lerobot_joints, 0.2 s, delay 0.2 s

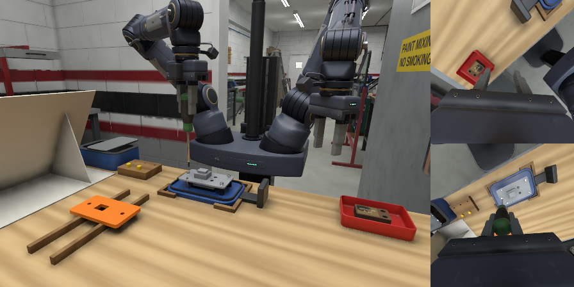R joints 9 38 63 90 -46 90 -101, 428 -55 1107, 1 0 -100, 33 94 0, 29. L joints -24 6 -31 113 -19 60 -48, 367 291 1032, 0 0 -100, -77 -64 0, 52. Torso joints 539. Base. Camera 982 274 1198, -88 -39 -28, -41 91 1
{"right_j1.pos": 9.5, "right_j2.pos": 38.4, "right_j3.pos": 62.6, "right_j4.pos": 90.0, "right_j5.pos": -46.0, "right_j6.pos": 90.5, "right_j7.pos": -100.6, "right_grip.pos": 26, "left_j1.pos": -24.1, "left_j2.pos": 6.1, "left_j3.pos": -31.3, "left_j4.pos": 113.4, "left_j5.pos": -19.3, "left_j6.pos": 60.0, "left_j7.pos": -47.6, "left_grip.pos": 47, "t1.pos": 539.2, "forward.pos": 0.0, "left.pos": 0.0, "turn_left.pos": 0.0}

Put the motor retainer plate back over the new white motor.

{"right_j1.pos": 12.1, "right_j2.pos": 40.9, "right_j3.pos": 65.9, "right_j4.pos": 91.7, "right_j5.pos": -48.9, "right_j6.pos": 90.4, "right_j7.pos": -119.6, "right_grip.pos": 0, "left_j1.pos": -24.1, "left_j2.pos": 6.1, "left_j3.pos": -31.3, "left_j4.pos": 113.4, "left_j5.pos": -19.3, "left_j6.pos": 60.0, "left_j7.pos": -47.6, "left_grip.pos": 47, "t1.pos": 539.3, "forward.pos": -0.1, "left.pos": 0.0, "turn_left.pos": 0.0}
